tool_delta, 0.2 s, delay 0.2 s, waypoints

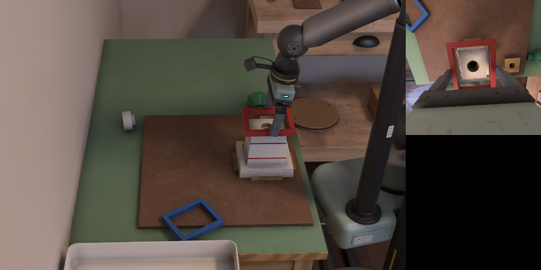R 188 923 1263, -15 99 0, -4 0 100, 103. Base. Camera 1904, 1 61 79, 100 -2 0

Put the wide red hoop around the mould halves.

R494500537500500500490 B500500500
